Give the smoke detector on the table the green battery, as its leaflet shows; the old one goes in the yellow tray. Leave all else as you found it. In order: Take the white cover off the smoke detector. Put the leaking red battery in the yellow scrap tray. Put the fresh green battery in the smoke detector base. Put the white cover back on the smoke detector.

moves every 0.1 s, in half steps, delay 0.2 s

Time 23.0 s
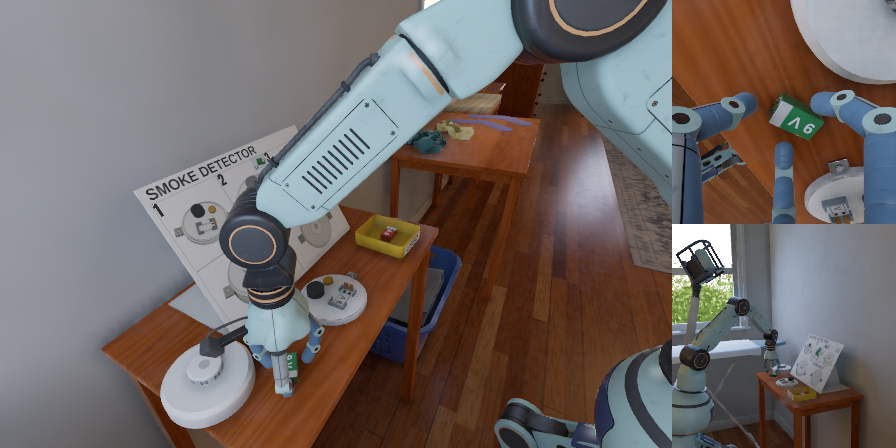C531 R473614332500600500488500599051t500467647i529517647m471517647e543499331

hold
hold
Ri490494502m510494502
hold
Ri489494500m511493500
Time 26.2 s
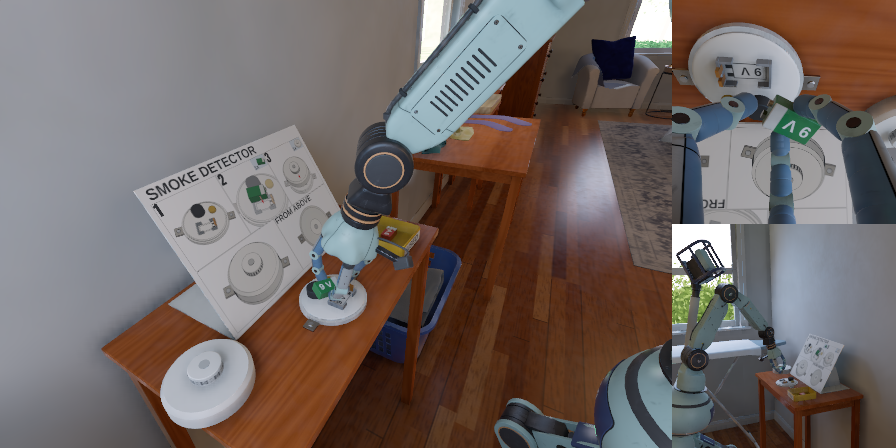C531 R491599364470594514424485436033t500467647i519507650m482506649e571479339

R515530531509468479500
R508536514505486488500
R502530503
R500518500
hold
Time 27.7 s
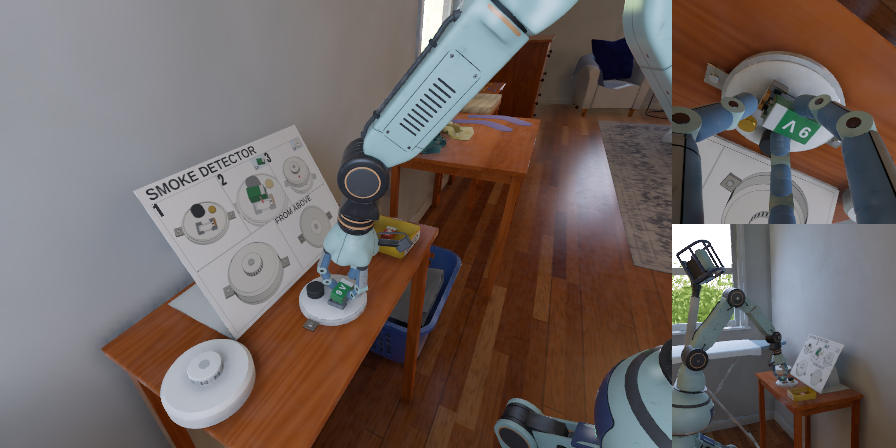C531 R496609373485598515449505414033t500467647i519507650m482506649e563485344

R499506503494500494500
R496506505489502488500
R494508506485502486500
R496508505484500484500
R498506504486500487500
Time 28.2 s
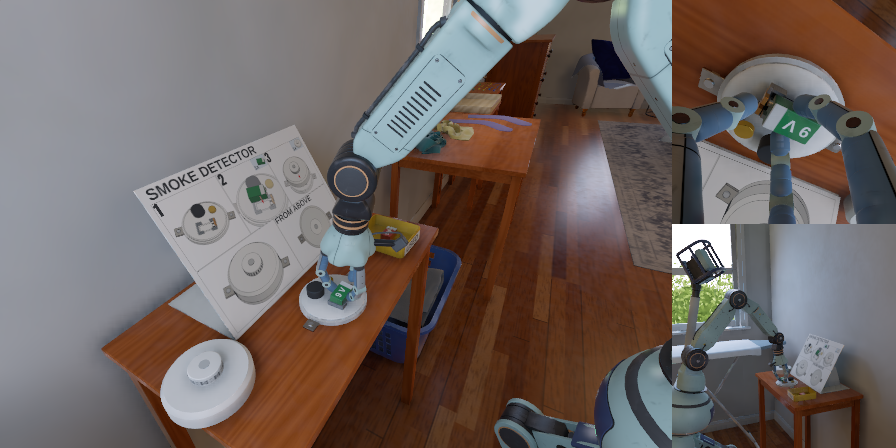C531 R495610373490599509449503414032t500467647i519507650m482506649e561487345

R497504502490500490500
R498502501494500494500
hold
R500500500
hold
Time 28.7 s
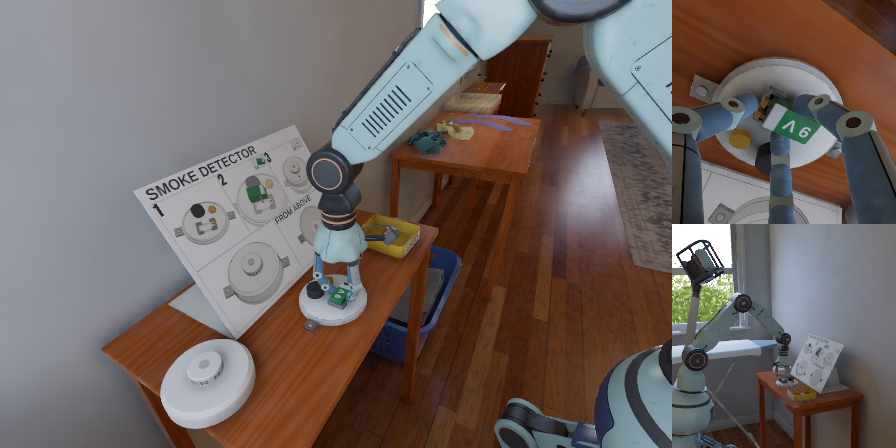C531 R495612373500600500449500414032t500467647i519506650m482506649e556492349

Ri489498496m510498496
Ri496500499m504500499
R500500500t500499500i501501500m499501500
Rt500496500i503502500m498502500
Rt500494500i504503499m496503499
Rt500490500i516512497m484512497
Rt500496500i511510498m488511498
Rt500502500i507507498m493507498
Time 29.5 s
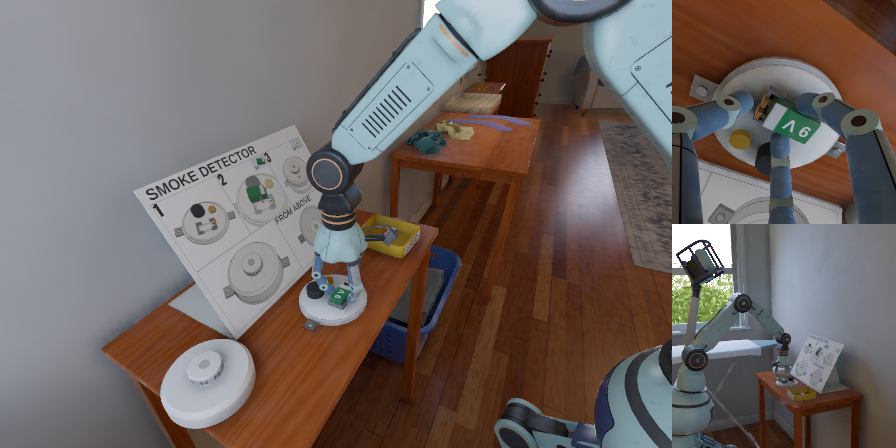C531 R495612373500600500449500414041t500462647i523509649m478508649e556492349

Rt500507500i500502499m495505500
Rt500506500
R498500501
R498490501i499500500m495503501
R500476500
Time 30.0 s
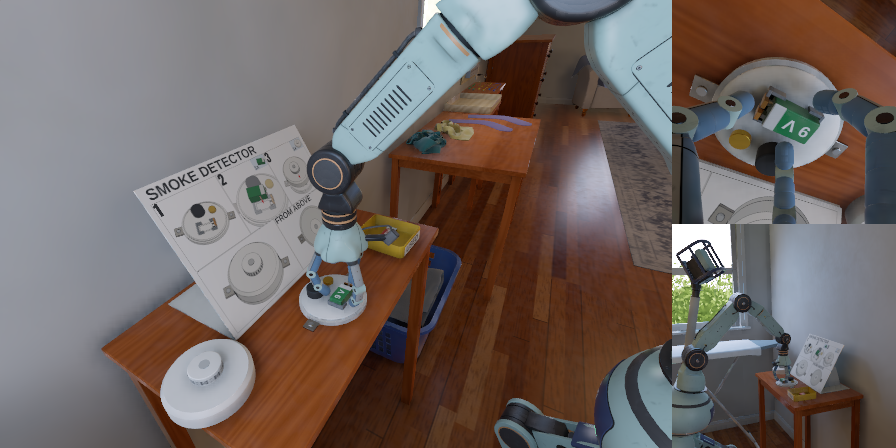C531 R495612373500600500449500414053t500464647i531517647m472517646e556492349

R496458498502500503500
R491446492503502510500m500499500
R473446474508508523500m502498500
R455454457512514537500
R442468448510520545500
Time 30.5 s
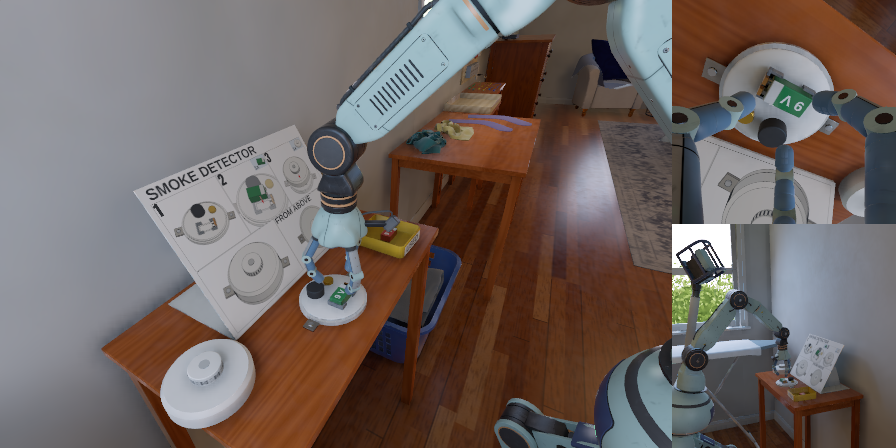C531 R493602372494600502447499415055t500465647i531517647m468519647e560488346

R439482445505524545500
R436490444497524534500
R433494444490524522500
R431498443486524515500
R431502443485524511500
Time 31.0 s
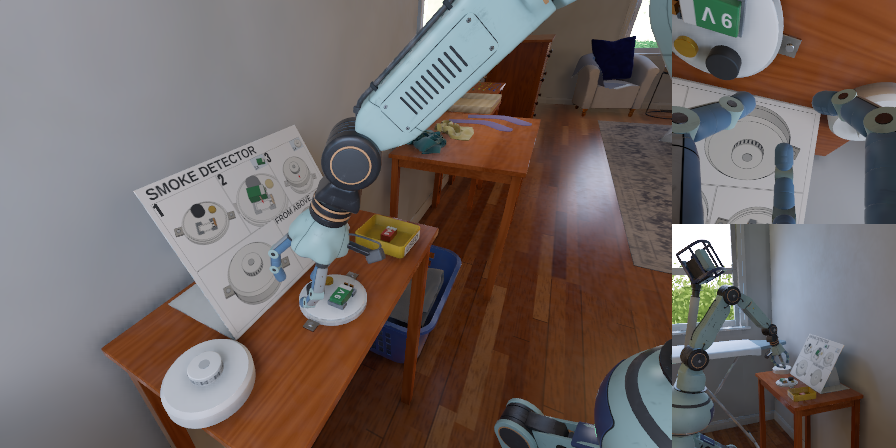C531 R476595358461592511434481427054t500465647i530517647m470517647e566482338

R432500445483524507500
R431500443481524504500
R429500444482524489500
R430502446482522473500
R434508450485520462500
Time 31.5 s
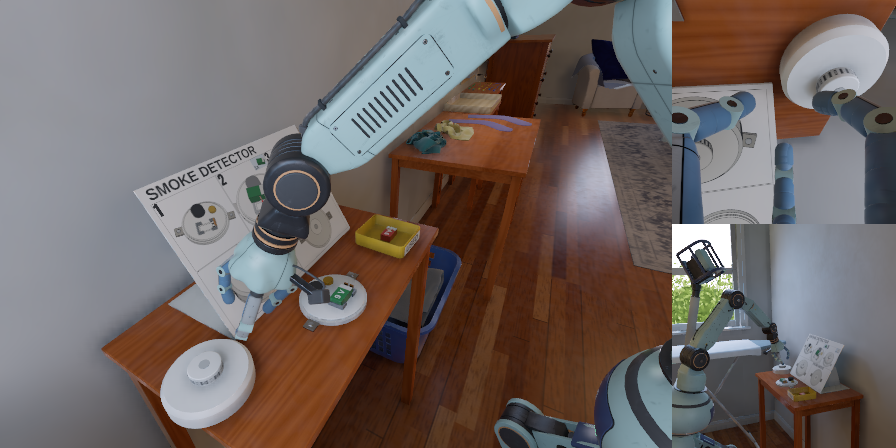C531 R456595342459591507421468448054t500465647i530517647m470517647e556488334

R443514457489518456500
R457518469492512461500
R477520483496508468500
R493516495498504480500
hold
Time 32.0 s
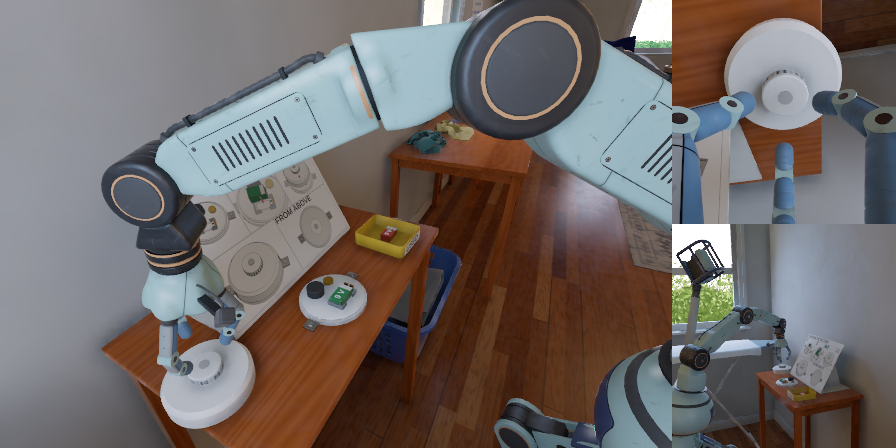C531 R442598331494600500407494465054t500465647i530517647m470517647e533512328

R499500503500500500500
hold
hold
R501506502t500498500i501501500m498501500
R501514502t500497500i503502500m497502500
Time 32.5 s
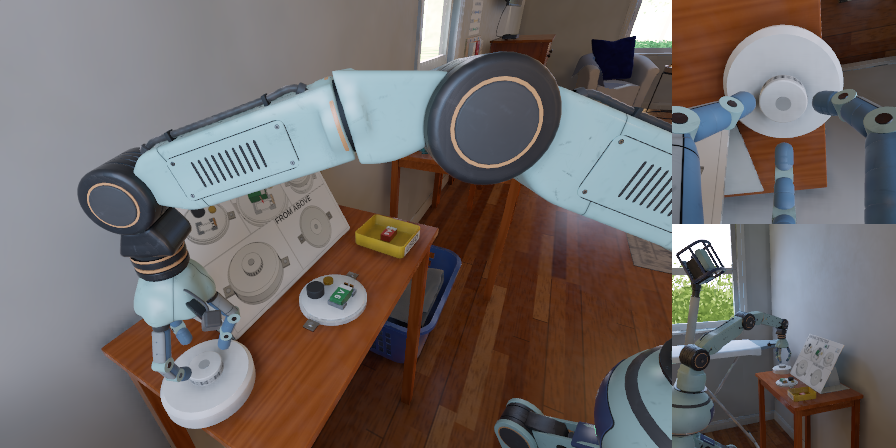C531 R442600330499600500406499466054t500465647i530517647m470517647e528522327

R500520500t500497500
R498524501
R498528501
R500528500
R500522500
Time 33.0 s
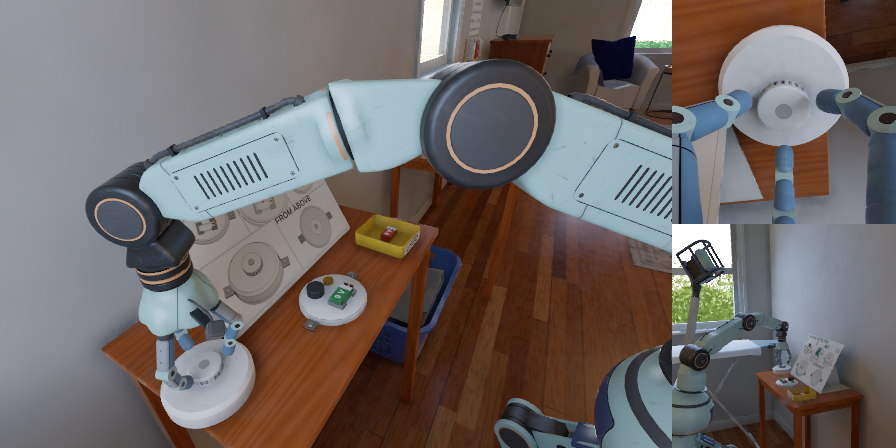C531 R442604331499600500406499466060t500462647i533519647m467519647e527523327

R501514502
R501508502
hold
hold
hold
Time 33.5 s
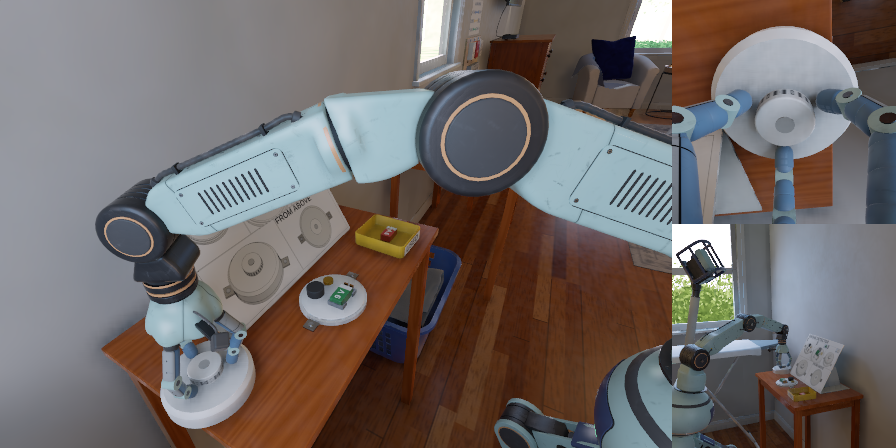C531 R442609331499600500406499466061t500462647i533519647m467519647e527524328

Rt500506500i495497500m505497500
hold
Rt500506500i495497500
Rt500505500i495497500m505497500
Rt500504499i494497498m505497498
Rt500517494i479488490m521488491
Rt500527487i466480480m532481481
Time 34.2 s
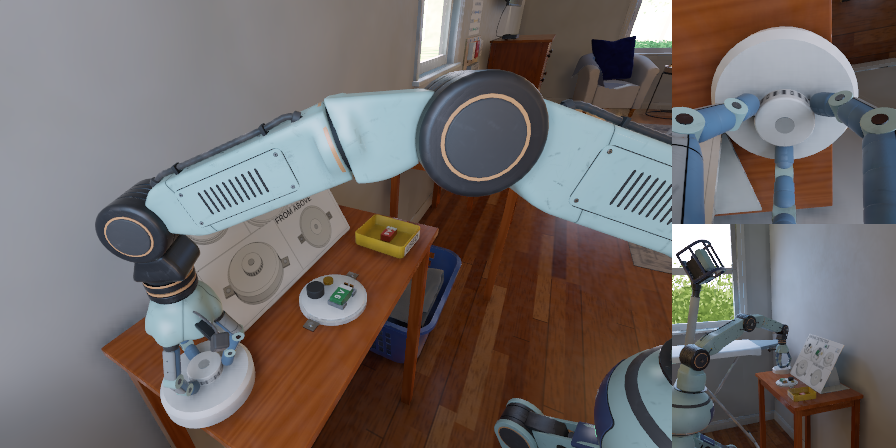C531 R442609331499600500406499466047t500469647i528516647m473516647e527524328

Rt500527487i467480480m532482481
R500494500t500525488i469482482m530483482
R500482500t500523490i471483484m528484484
R506462506i472483485m527484485
R518444515500498500500t500522490i473483485
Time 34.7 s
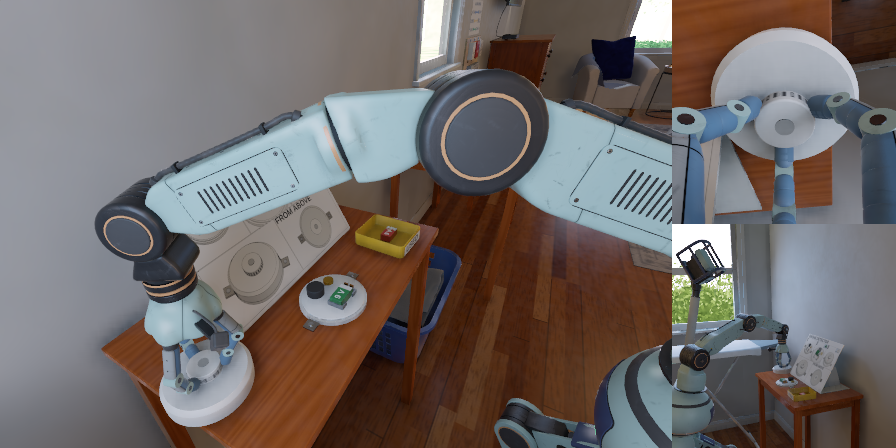C531 R442608331499600500406499466042t500472646i525515646m475515646e527524328

R538442534499494498500m527485485
R559456554499490498500t500521491m527485486
R572472569500486500500
R577484574500484500500
R579492574500484500500
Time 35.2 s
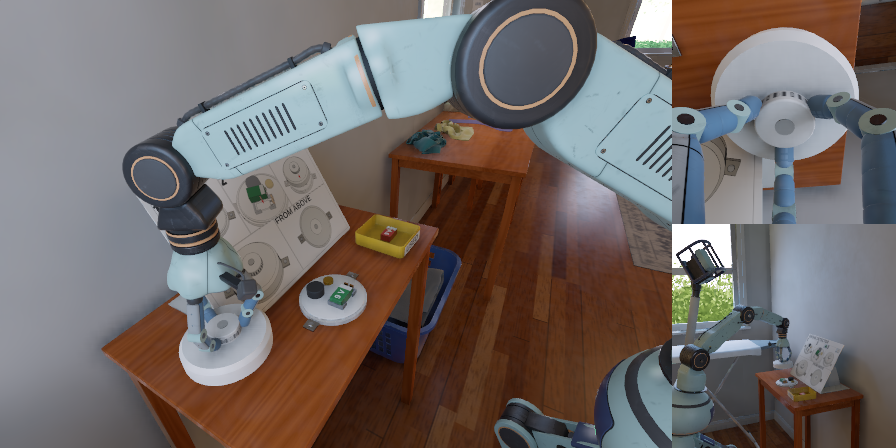C531 R452596340499600500408499461042t500471646i526515646m475515646e534511332

R579498574501484497500
R579500574501484497500
R580500576499484498500
R577502574500484500500i474484486m526485486
R572508569502486499500
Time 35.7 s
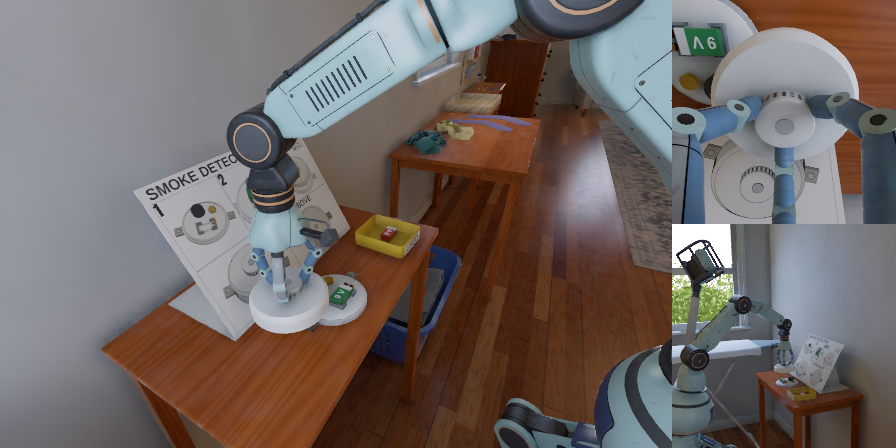C531 R474594361499600500415499447042t500471646i526515646m475515646e549495341

R557520555502490499500
R535532533
R515532514501498497500
R504522502
R500512500
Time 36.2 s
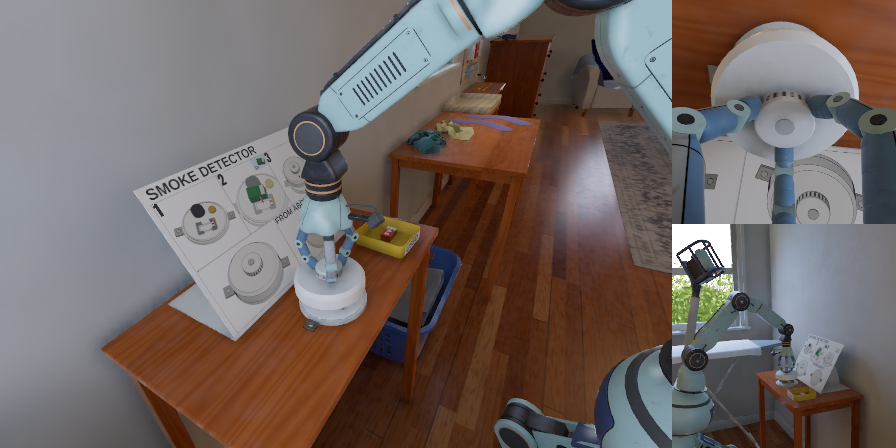C531 R489600375499600500421499439042t500471646i526515646m475515646e558490347

hold
hold
hold
R500506500
R500512500
R500518500
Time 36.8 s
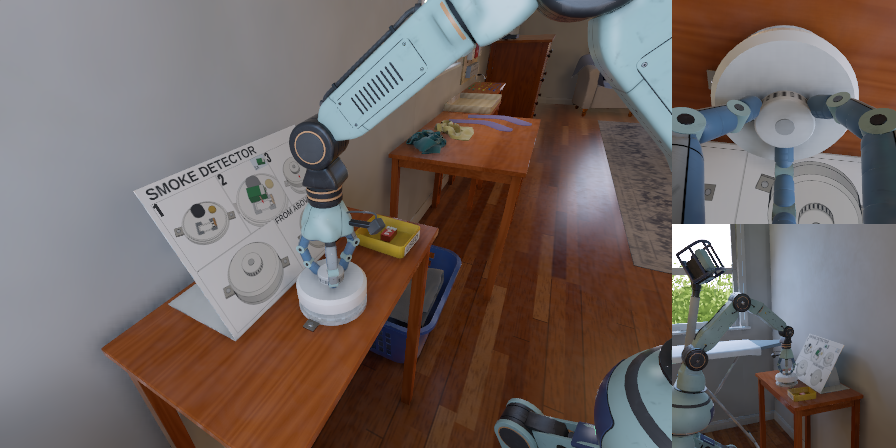C531 R489602375500600500421500439042t500471646i526515646m475515646e556491348

R500518500
R500516500
R500512500
R500508500
R500504500499502503500
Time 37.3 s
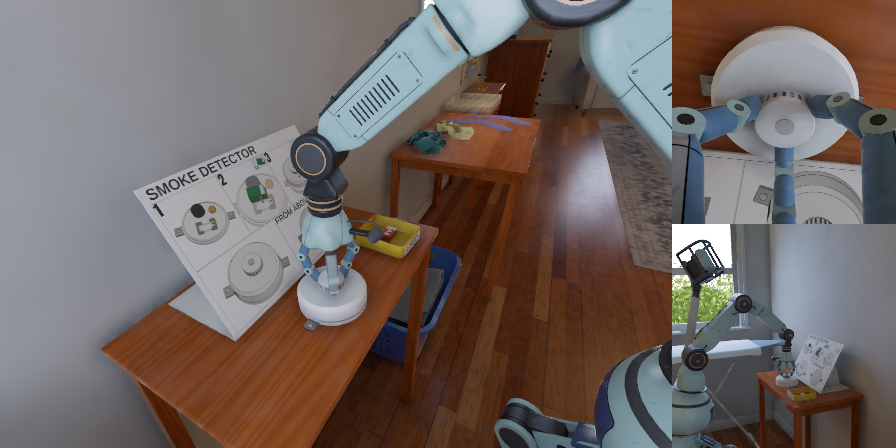C531 R489607375500600500421500439042t500471646i526515646m475515646e555493348

R497502499499512503500i473483485m526485486
R497502499500528500500
R497502499499554498500t500523490i472484485m526484485
R499502498500578500500
R499502498500592500500t500524489i471484484m527484485
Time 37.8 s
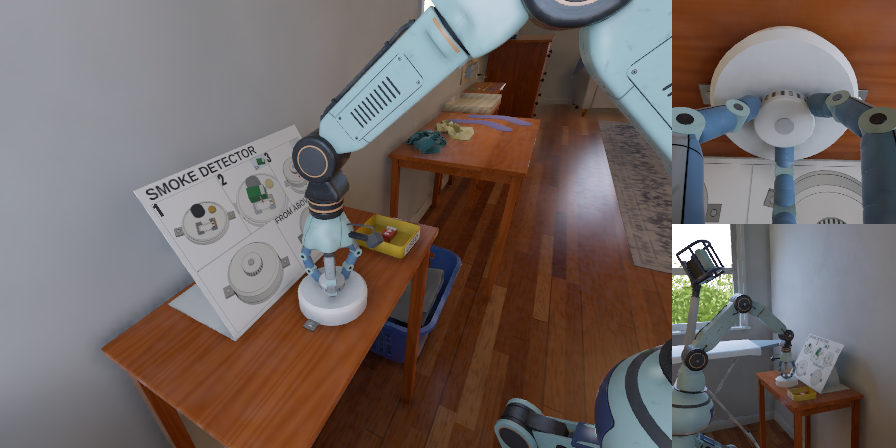C531 R489607375500600500412500452042t500471646i526514646m476514645e555493349

R497502499500600500500
R497502499500602500500
R497502499500604500500t500525489i470484483m527484484
R497502499500604500500
R497502499500604500500
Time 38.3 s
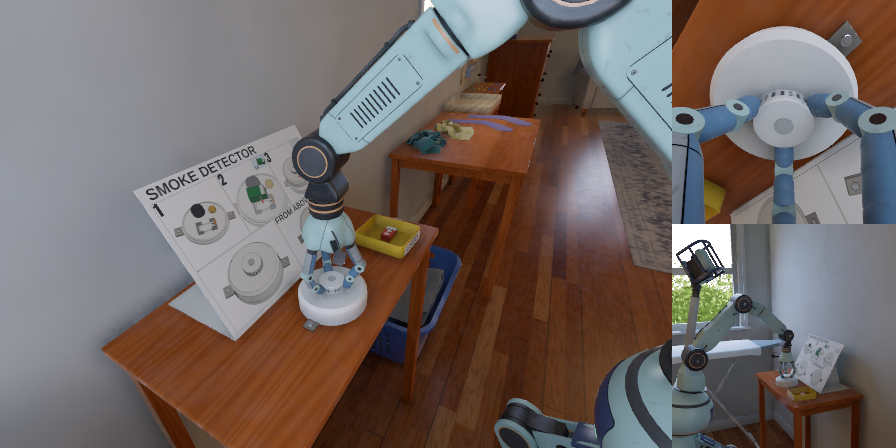C531 R490607375500600500407500538042t500471646i526514646m476514645e555494349

R497502499500602500500m528484483
R497502499500604500500
R497502499500602500500
R497500499500602500500t500525488i470483483m529483483
R497500499502602499500
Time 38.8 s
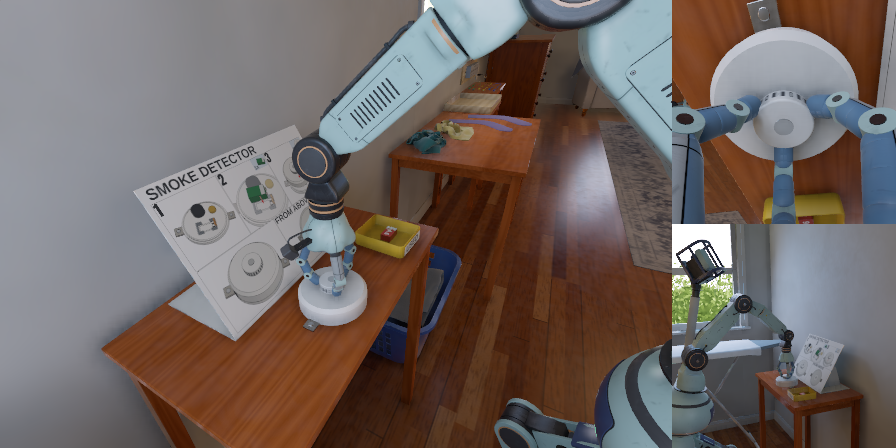C531 R490608375500600500480500598042t500471646i525514646m475514645e554494349

R497502499502602499500
R497500499500602500500t500526488i469482482m531482482
R498500501500602500500i469481481m532481481
R498500501500598500500t500526487i468480480
R498500501500588500500i468481481
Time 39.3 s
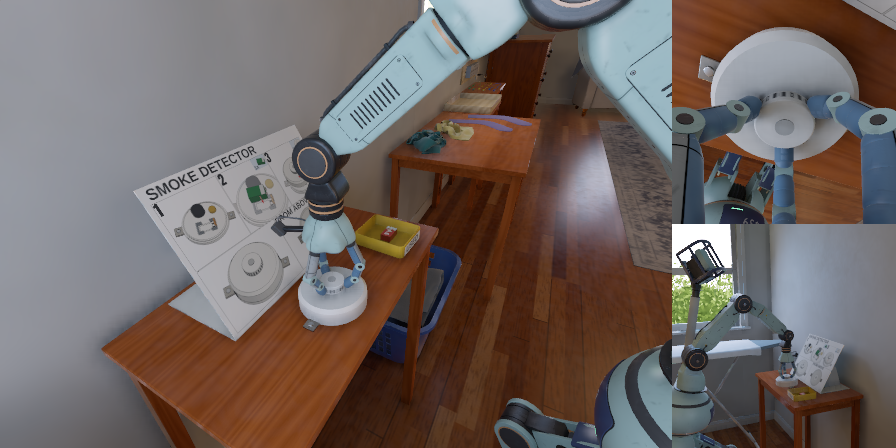C531 R490608375500600500568500573042t500471645i525515646m475514645e554494349

R498500501500566500500
R498500501500542500500
R497500502500522500500
Rt500526488i464485481m527477482
hold
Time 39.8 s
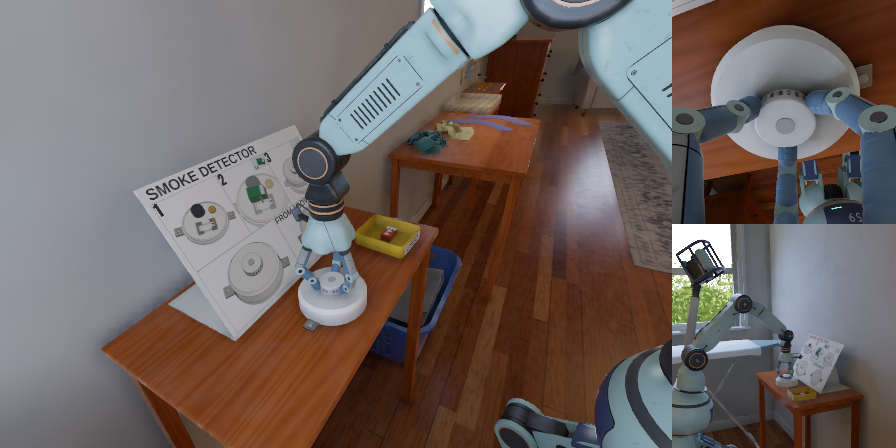C531 R490608375500600500598500521042t500472645i529512646m478517645e554494349

R498500504i463487481m525476482
Rt500519492i472488487m520481488
Rt500507498i489496497m507493497
Rt500499500i501500500m499501500
Rt500497500i502501500m498501500
Rt500495500i504502500m497502500
Rt500492500i505505500m492501500
Rt500494501i503505501m491500501
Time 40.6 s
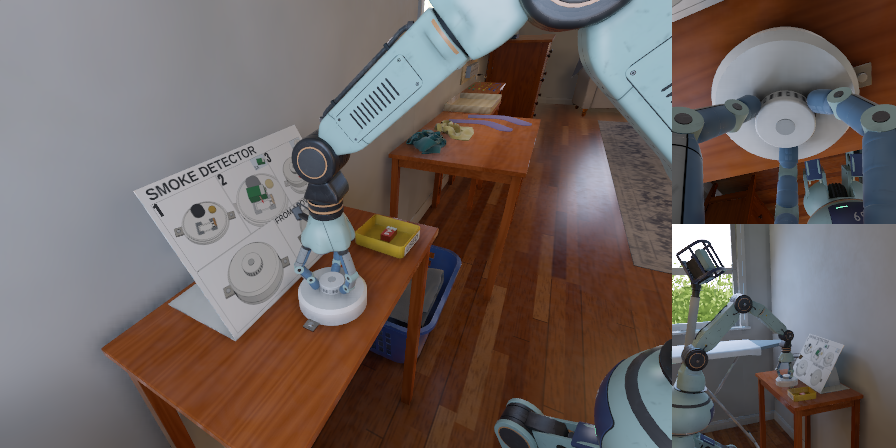C531 R489608375500600500598500519047t500470646i530513646m475519646e554494349

hold
Ri500503500m497500500
R500490500i500503500
R500476500i500503500m500499500
R502460499501500502500i500501500
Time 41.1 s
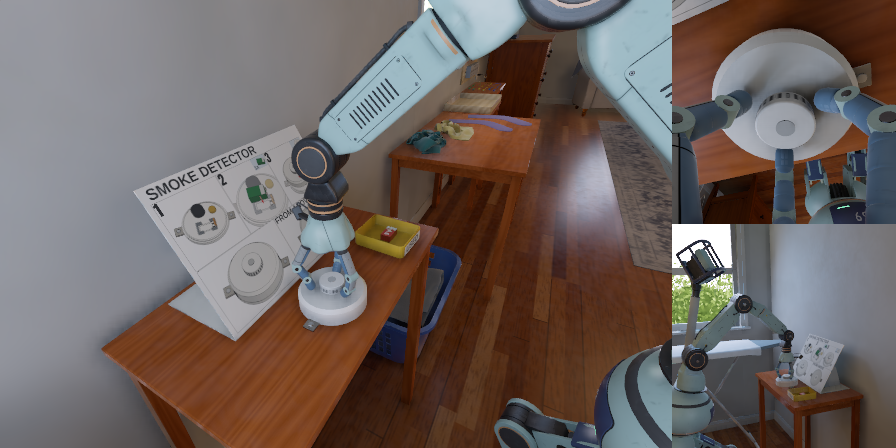C531 R489608375499600500598501519060t500462646i533517647m466520647e554494349

R502448499503500505500
R503442498505500513500t500499500
R507440496509500520500
R511440496512500525500
R515442494514500529500
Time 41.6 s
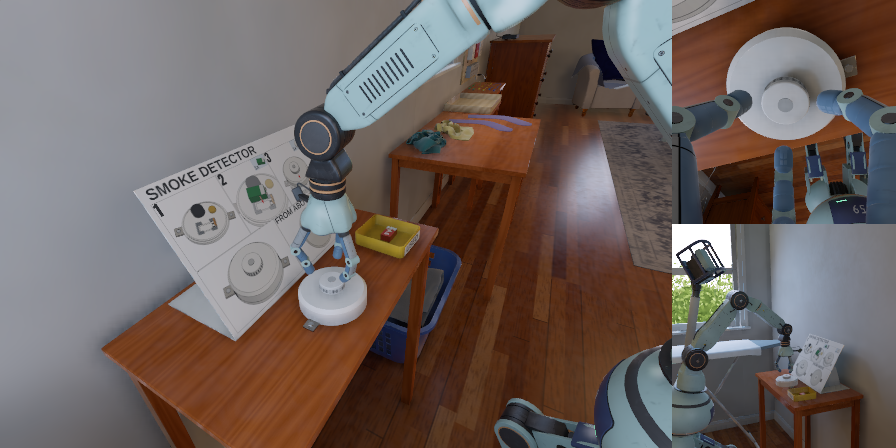C531 R489596375494600502598505519061t500462646i533520646m466519647e561487346

R524446489514500529500
R532454487510500526500
R530470488508500518500
R525486491504500511500
R512496493
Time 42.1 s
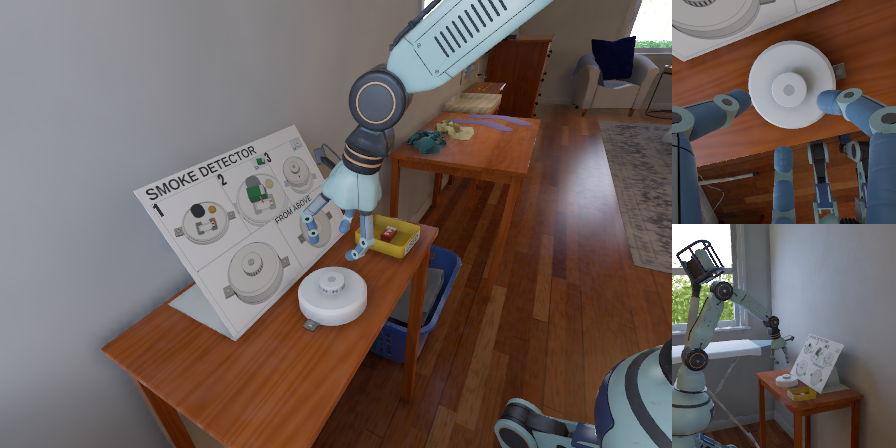C531 R494581373469594514594528521061t500461646i533520646m466519647e581474338

R503500498501500502500
hold
hold
hold
hold
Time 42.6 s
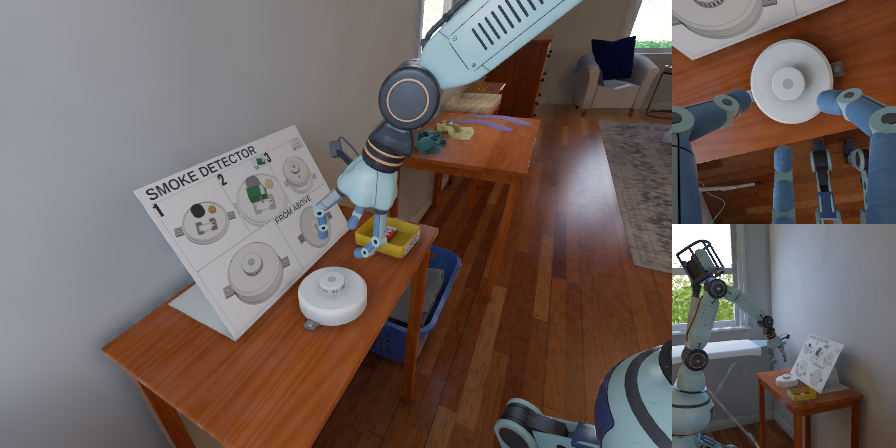C531 R497579371464592516592533522061t500461646i533520646m466519647e586472335

hold
hold
hold
hold
hold
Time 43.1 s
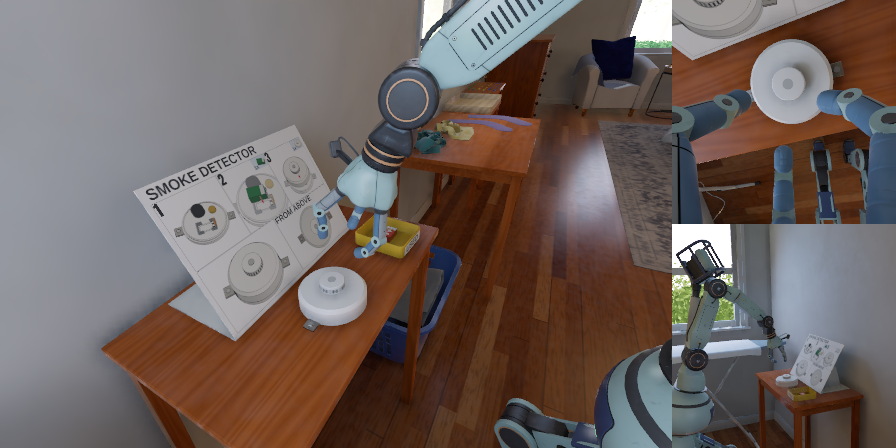C531 R497579371464592516592532522061t500461646i533520646m466519647e586472336

hold
hold
hold
hold
hold
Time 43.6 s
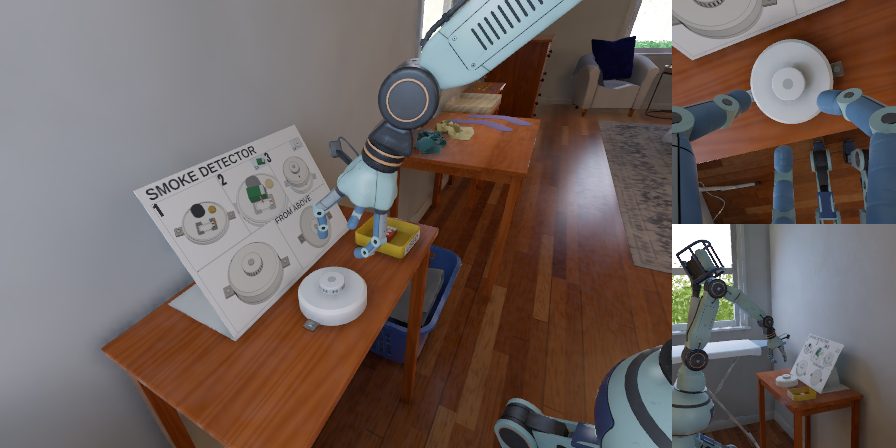C531 R497579371464592516592532522061t500461646i533520646m466519647e586472336

done
